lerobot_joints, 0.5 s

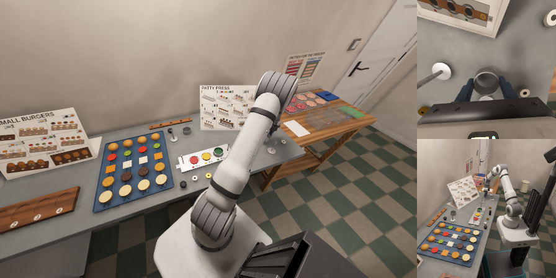R joints 78 44 87 0 48 -55, 184 -600 50, 0 -1 -100, -40 -92 1, 57. Torso joints 539. Base. Head -43 47. Camera -18 95 690, 50 -47 -73, -68 -73 0
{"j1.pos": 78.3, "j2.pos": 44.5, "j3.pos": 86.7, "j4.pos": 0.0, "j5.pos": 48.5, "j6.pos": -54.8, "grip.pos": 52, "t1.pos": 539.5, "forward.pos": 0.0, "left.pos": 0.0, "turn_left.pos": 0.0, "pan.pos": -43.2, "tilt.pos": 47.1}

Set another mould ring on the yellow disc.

{"j1.pos": 76.6, "j2.pos": 27.2, "j3.pos": 113.5, "j4.pos": -0.1, "j5.pos": 39.0, "j6.pos": -53.1, "grip.pos": 44, "t1.pos": 539.5, "forward.pos": 0.0, "left.pos": 0.0, "turn_left.pos": 0.0, "pan.pos": -43.2, "tilt.pos": 47.1}
